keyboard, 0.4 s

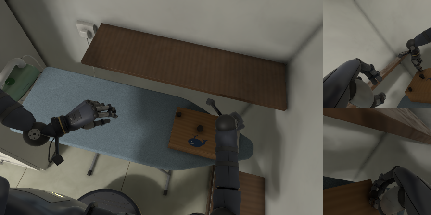R 337 868 383, -5 100 8, 85 0 53, 10, tips 15 33 124, 24 60 125, 6 56 125, -10 43 56, -22 42 51. L -132 685 318, 66 67 34, -59 74 -31, 24, tips 15 -27 124, 23 -67 125, 7 -66 125, -10 -40 66, -21 -39 60. Base. Camera 1833, 6 88 47, 100 -7 0

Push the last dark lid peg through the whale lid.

R> f5 x10 middle 0 1 0 L> x1
